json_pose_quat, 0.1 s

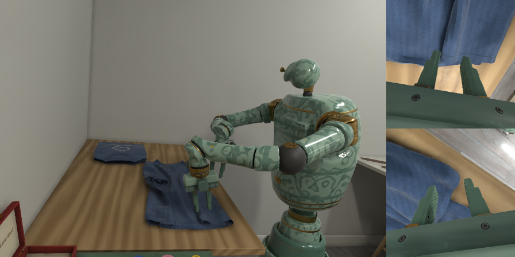R 409 -111 859, 3 -4 -100, -70 71 -5, 40. L 551 239 863, -21 0 -98, -98 0 21, 32. Base. Camera 810 1163 1319, -20 -96 -19, -98 18 11
{"right": {"position": [0.409, -0.111, 0.859], "rotation": [0.003, -0.382, 0.924, -0.026], "gripper": 0.040}, "left": {"position": [0.551, 0.239, 0.863], "rotation": [0.075, 0.702, -0.705, -0.072], "gripper": 0.032}, "base": [0.000, 0.000, 0.000]}

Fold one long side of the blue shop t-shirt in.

{"right": {"position": [0.410, -0.112, 0.848], "rotation": [0.004, -0.382, 0.924, -0.026]}, "left": {"position": [0.551, 0.238, 0.853], "rotation": [0.074, 0.702, -0.705, -0.071]}}
